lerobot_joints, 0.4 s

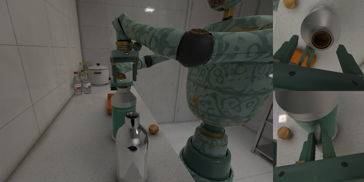R joints 69 38 -74 82 -87 66 100, 527 -81 159, 0 75 -66, 100 0 0, 14. L joints 89 3 -68 70 130 -139 -141, 520 3 289, -1 1 -100, 98 22 -1, 78. Torso joints 361. Base. Camera 585 541 412, -20 -93 -31, -98 21 2
{"right_j1.pos": 69.0, "right_j2.pos": 37.6, "right_j3.pos": -74.2, "right_j4.pos": 82.3, "right_j5.pos": -87.3, "right_j6.pos": 66.2, "right_j7.pos": 100.4, "right_grip.pos": 12, "left_j1.pos": 89.4, "left_j2.pos": 3.4, "left_j3.pos": -67.8, "left_j4.pos": 69.5, "left_j5.pos": 129.6, "left_j6.pos": -139.4, "left_j7.pos": -141.1, "left_grip.pos": 71, "t1.pos": 360.8, "forward.pos": 0.0, "left.pos": 0.0, "turn_left.pos": 0.0}

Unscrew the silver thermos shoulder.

{"right_j1.pos": 69.0, "right_j2.pos": 37.7, "right_j3.pos": -74.1, "right_j4.pos": 82.4, "right_j5.pos": -87.3, "right_j6.pos": 66.1, "right_j7.pos": 100.6, "right_grip.pos": 0, "left_j1.pos": 89.0, "left_j2.pos": 3.0, "left_j3.pos": -67.1, "left_j4.pos": 68.5, "left_j5.pos": 127.6, "left_j6.pos": -139.1, "left_j7.pos": -142.3, "left_grip.pos": 71, "t1.pos": 360.9, "forward.pos": 0.1, "left.pos": 0.2, "turn_left.pos": 0.0}
